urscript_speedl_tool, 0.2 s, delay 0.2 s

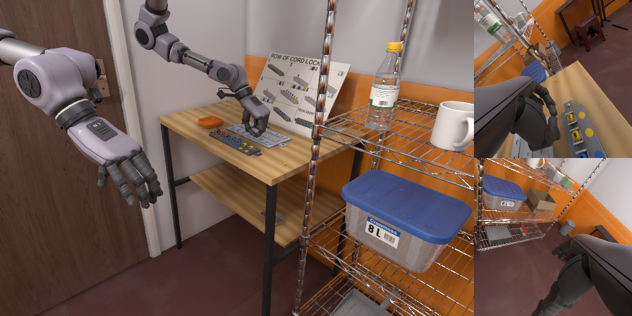R -205 303 478, 0 100 0, 94 0 -35, 96, tips 15 -12 123, 26 105 124, 5 106 125, -16 106 122, -40 102 103. L 58 420 991, 0 100 0, -76 0 65, 0, tips 15 -38 108, 21 -51 110, 5 -44 66, -12 -41 59, -27 -38 54. Base. Camera 1273, 0 45 89, 100 1 0

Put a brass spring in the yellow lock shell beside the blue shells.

speedl(in_tool([0.000, 0.000, 0.000, 0.00, 0.00, 0.00]), a=5) # right
rq_move(0) # right
set_thumb([0.000, 0.000, 0.000]) # right
set_index([0.000, 0.000, 0.000]) # right
set_middle([0.000, 0.000, 0.000]) # right
set_ring([0.000, 0.000, 0.000]) # right
set_little([0.000, 0.000, 0.000]) # right
speedl(in_tool([0.010, 0.024, 0.012, 0.00, 0.00, 0.00]), a=5) # left
rq_move(255) # left
set_thumb([0.000, 0.000, 0.000]) # left
set_index([0.000, 0.000, 0.000]) # left
set_middle([0.000, 0.000, 0.000]) # left
set_ring([0.000, 0.000, 0.000]) # left
set_little([0.000, 0.000, 0.000]) # left
set_base([0.000, 0.000, 0.00])
